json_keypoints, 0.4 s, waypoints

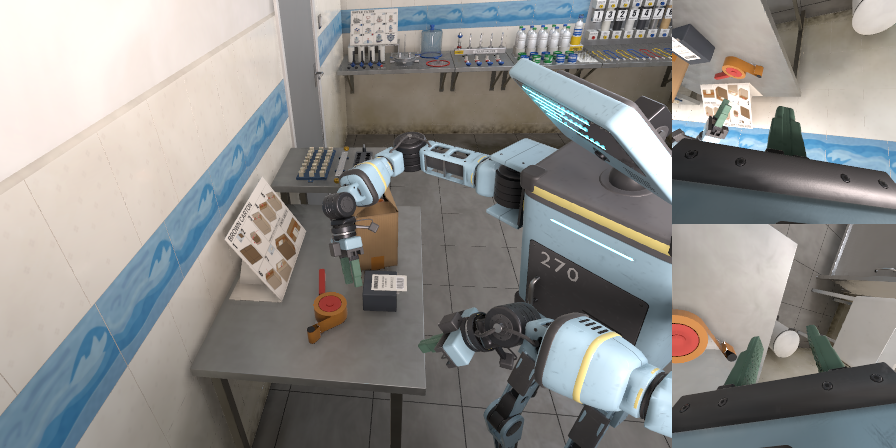R 412 -416 254, 15 49 -86, 8 86 50, 55. L 448 -88 333, 29 -65 -70, 92 39 2, 0. Base. Camera 875 341 1044, -40 -72 -56, -85 53 -7
{"right": {"points": [393.8, -474.5, 357.5, 409.1, -448.2, 235.5, 414.9, -383.6, 273.2]}, "left": {"points": [412.6, -9.2, 417.0, 457.2, -83.8, 333.7, 438.8, -91.7, 333.3]}, "base": [0.0, 0.0, 0.000]}

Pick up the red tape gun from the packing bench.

{"right": {"points": [387.2, -527.2, 331.8, 384.3, -502.6, 208.5, 426.2, -449.5, 240.9]}, "left": {"points": [412.6, -9.2, 417.0, 457.4, -83.7, 333.6, 438.6, -91.7, 333.2]}, "base": [-0.1, -0.1, 0.000]}
